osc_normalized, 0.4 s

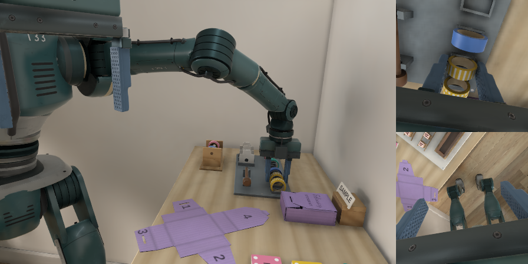R 443 -1 1131, 0 0 -100, 0 -100 0, 110. L 372 595 835, 0 1 -100, 80 60 0, 41. Base. Camera 748 -107 1186, -69 67 -27, 70 72 2

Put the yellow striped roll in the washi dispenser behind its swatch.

[0.000, 0.000, 0.000, 0.000, 0.000, 0.000, -1.00, 0.001, 0.000, 0.127, 0.000, 0.000, 0.000, 0.31, 0.000, 0.000, 0.000]
